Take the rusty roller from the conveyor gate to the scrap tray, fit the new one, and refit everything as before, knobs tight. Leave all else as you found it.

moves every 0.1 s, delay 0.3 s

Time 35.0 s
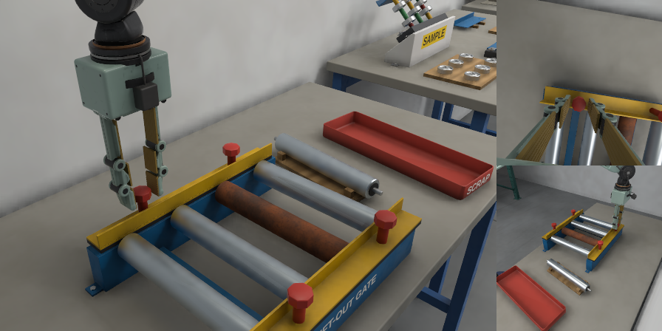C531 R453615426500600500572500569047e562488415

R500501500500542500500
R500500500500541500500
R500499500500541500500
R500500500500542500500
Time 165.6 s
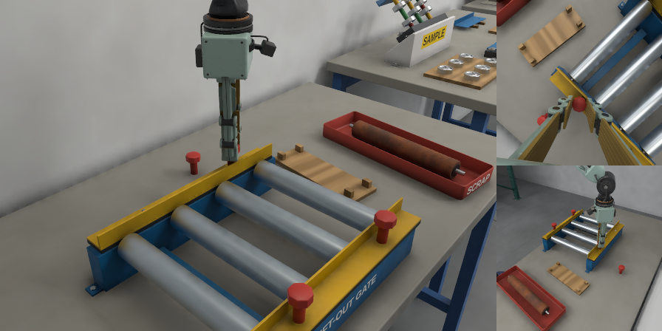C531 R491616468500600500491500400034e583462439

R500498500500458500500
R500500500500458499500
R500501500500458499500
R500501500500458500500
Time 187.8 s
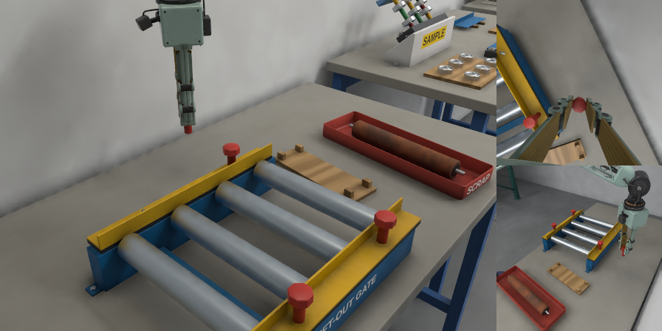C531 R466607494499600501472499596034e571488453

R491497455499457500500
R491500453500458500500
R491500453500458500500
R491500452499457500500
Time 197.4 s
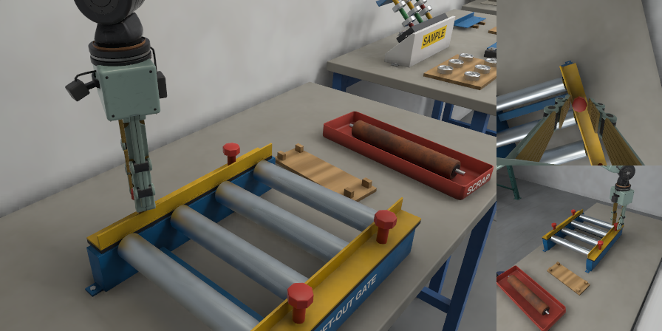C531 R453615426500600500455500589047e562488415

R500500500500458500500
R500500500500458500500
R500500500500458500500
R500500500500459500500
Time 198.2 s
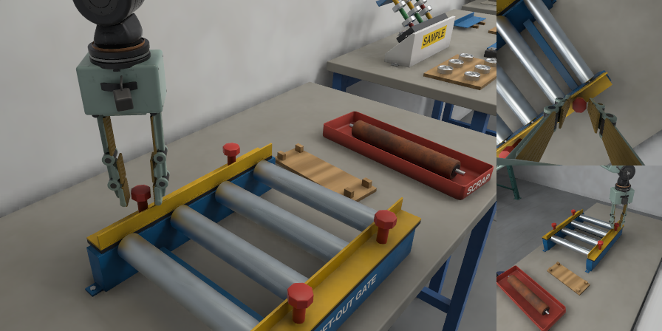C531 R453616426500600500401500487047e562488415

R500500500500479500460
R500500500500498500460
R500500500500520500460
R500500500500535500490
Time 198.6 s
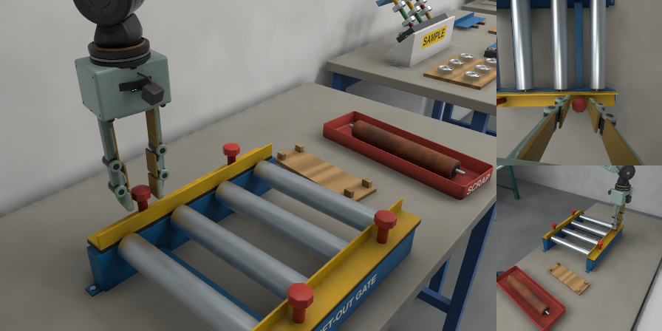C531 R453615426500600500425500434047e562488415

R500500500500542500490
R500500500500542500490
R500500500500542500500
R500500500500542500500
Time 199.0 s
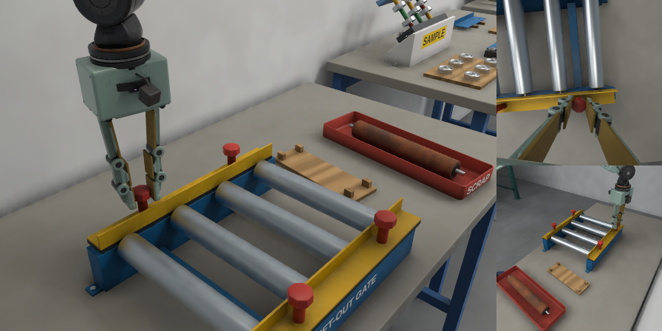C531 R453616426500600500413500450034e562488415

R500500500500542500500
R500500500500542500500
R501500500500542500500
R501500500500542500500
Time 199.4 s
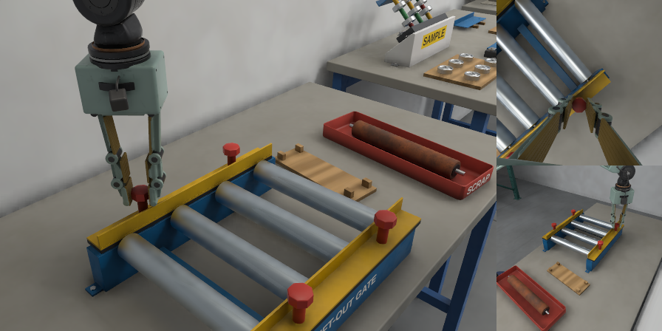C531 R453616426500600500401500510034e562488415

R501500500500542500500
R501500500500542500500
R501500500500542500500
R501500500500541500500
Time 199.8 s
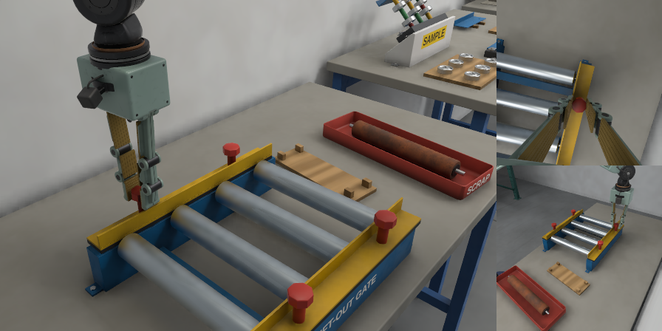C531 R453616426500600500425500567034e562488415

R501500500500542500500
R501500500500542500500
R501500500500542500500
R501500499500541500500
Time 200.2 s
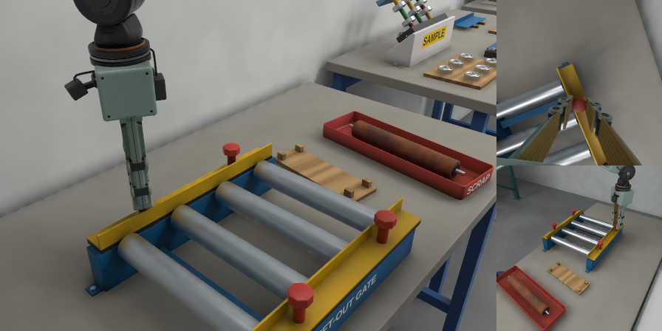C531 R453616426500600500478500598034e562488415

R501500499500541500500
R501500499500542500500
R501499500500542499500
R501499500500542499500
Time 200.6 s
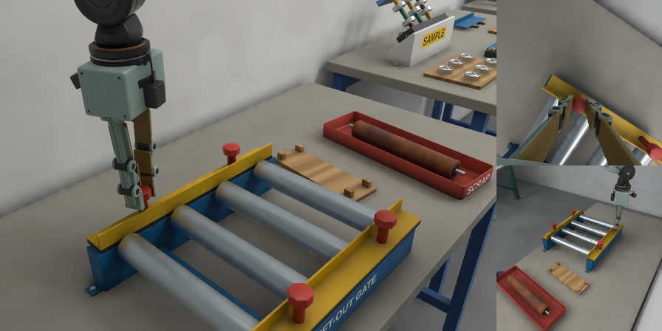C531 R453616426500600500539500592034e562488415

R501499499500542500500
R501499499500542500500
R501499499500542499500
R500499499500542499500
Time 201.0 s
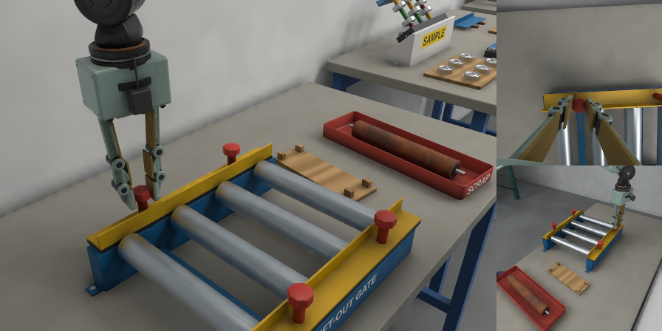C531 R453616426500600500585500553034e562488415

R500499499500542500500
R500499499500541500500
R500499499500541500500
R500499499500542500500
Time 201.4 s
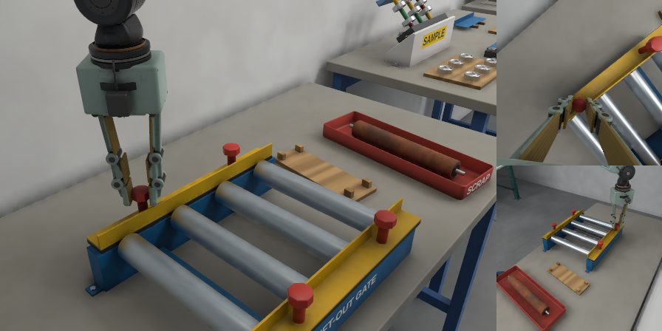C531 R453616426500600500600500493034e562488415

R500499499500542500500
R500499499500535500500
R500499499500520500500
hold
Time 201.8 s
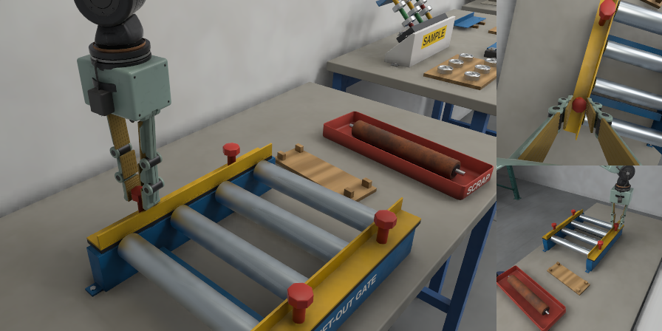C531 R453616426500600500577500437034e562488415

hold
R500499499500482500513
R500499499500465500500
R500499499500457500500
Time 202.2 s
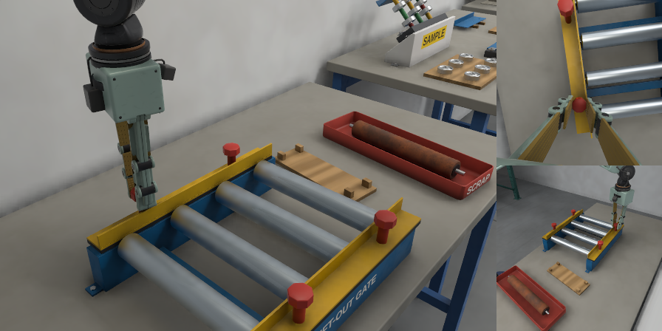C531 R453616426500600500552500415034e562488415

R500499499500457500500
R500499499500457500500
R500499499500457500500
R500500500500457499500
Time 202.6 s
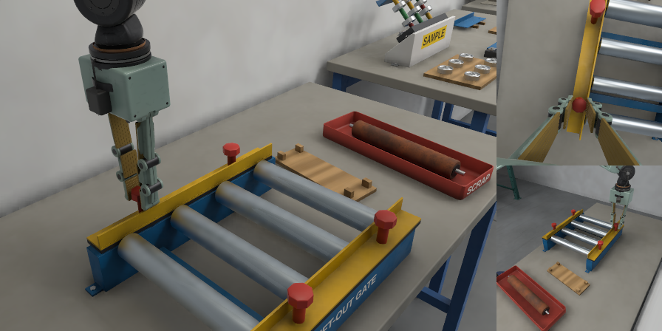C531 R453616426500600500581500441034e562488415

R500501501500457499500
R500501500500458500500
R500499500500458500500
R500499500500458500500
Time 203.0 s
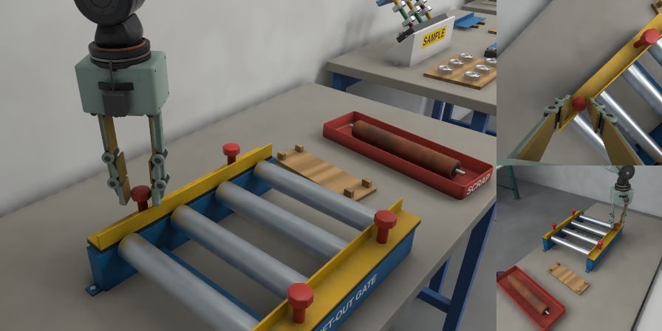C531 R453615426500600500600500500047e562488415

R500501500500458500500
R500500500500459500500
R500500500500459500500
R500500500500458499500
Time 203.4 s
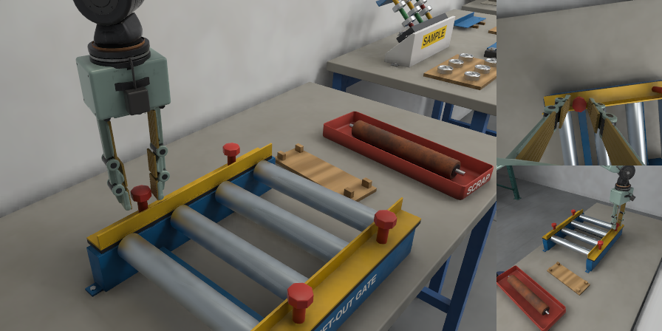C531 R453615426500600500581500559047e562488415

R500500500500458499500
R500500500500458500500
R500500500500459500500
R500499500500459500500
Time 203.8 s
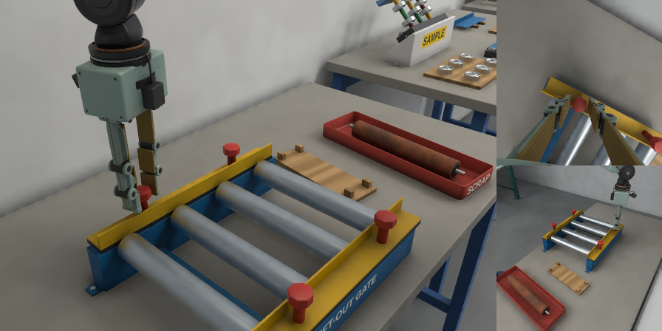C531 R453616426500600500532500595047e562488415

R500500500500458500500
R500501500500458500500
R500500500500458500500
R500500500500458500500
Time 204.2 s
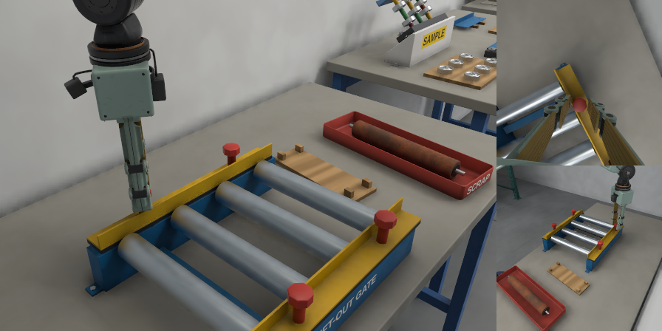C531 R453615426500600500471500596047e562488415

R500500500500459500500
R500500500500459500500
R500501500500458500500
R500499500500458500500
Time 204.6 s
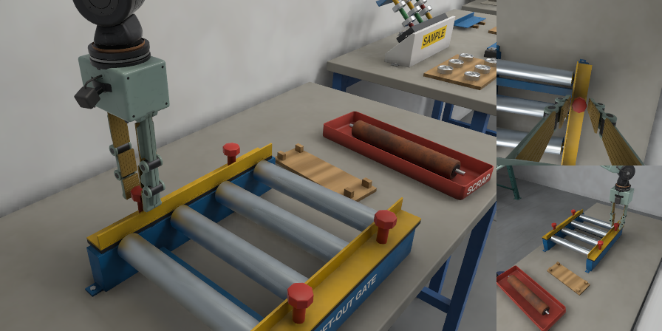C531 R453616426500600500420500561047e562488415

R500499500500458500500
R500500500500458499500
R500500500500459499500
R500501500500459500500
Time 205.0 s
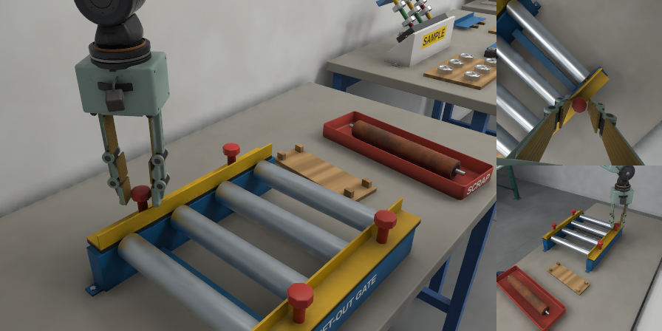C531 R453616426500600500400500503047e562488415

R500500500500462500460
R500500500500477500460
R500501500500496500460
R500500500500518500500
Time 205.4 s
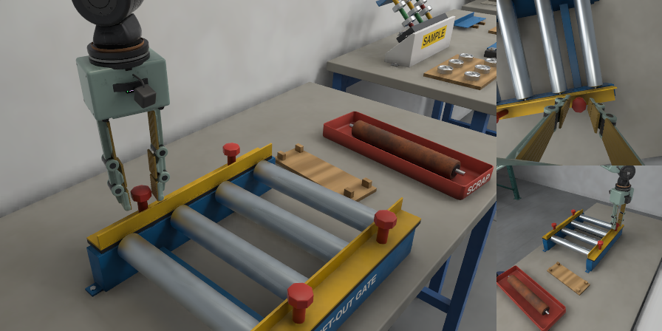C531 R453616426500600500417501445047e562488415

R500499500500534500464
R500499500500541500500
R500499500500542501500
R500499500500542500500
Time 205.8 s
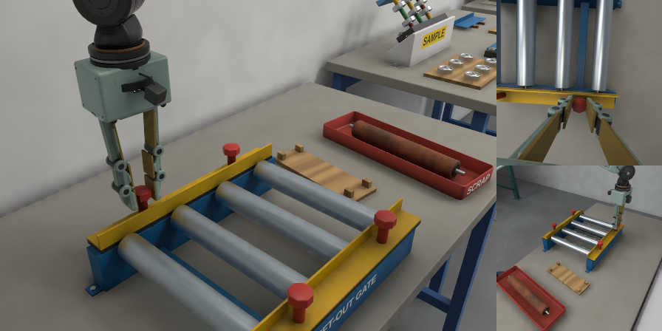C531 R453616426500600501422501437034e562489415

R500499500500542500500
R500499500500542501500
R500499500500541500500
R501499500500541500500
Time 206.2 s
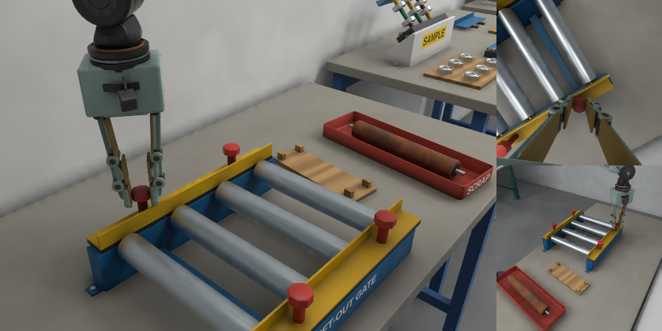C531 R453616426501600500400501493033e562489415

R501499500500542500500
R501499500500542500500
R501499500501542500500
R501499500501542500500
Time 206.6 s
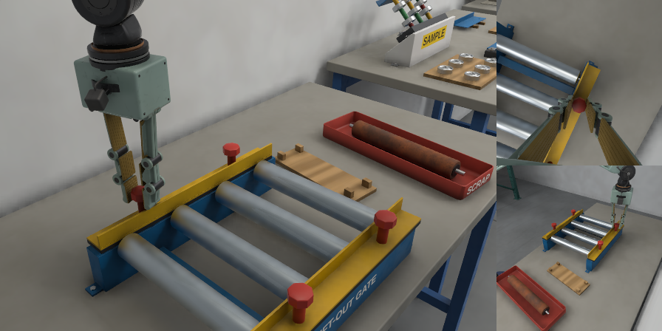C531 R453616426500600500414500552033e562489415

R501499500501542500500
R501499500501542500500
R501499500501542500500
R501499500501541500500
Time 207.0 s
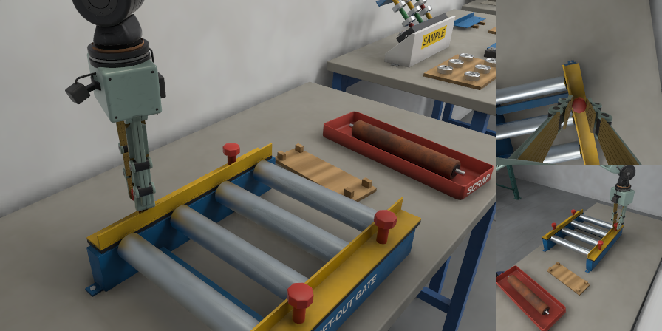C531 R452616426500600500461500592033e562489415

R501498500501541500500
R501498499501542500500
R501498499501542500500
R501498499500542499500
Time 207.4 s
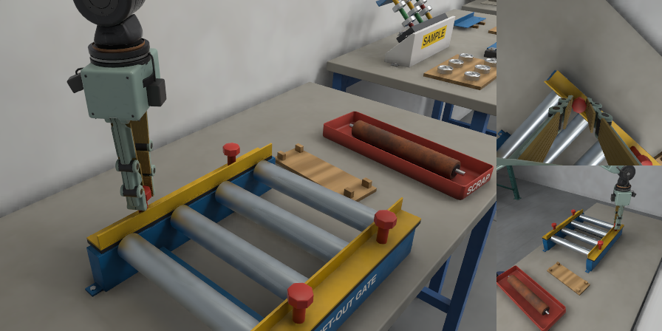C531 R452616426500600500522500598033e562489415

R501498499500542499500
R501498499500542499500
R501498499500542499500
R501498499500541499500
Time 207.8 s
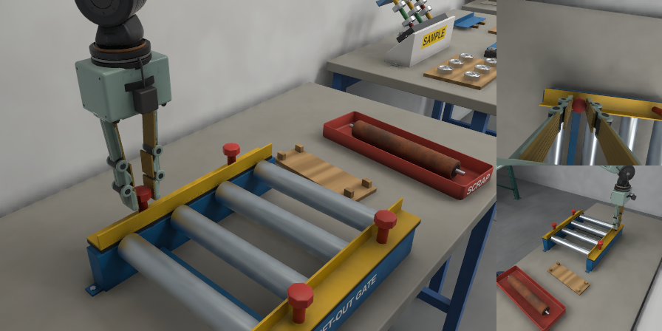C531 R452616426500600500574500567033e562488415

R501498499500541499500
R501498499500542499500
R500498499500542499500
R500498499500542499500
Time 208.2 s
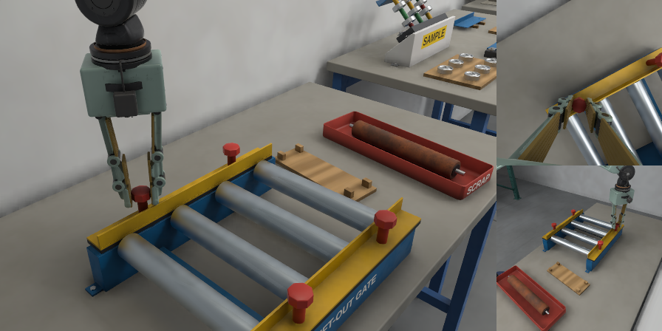C531 R453616426500600500599500511033e562488415

R500498499500542500500
R500498499500541500500
R500498499500542500500
R500498499500542500500
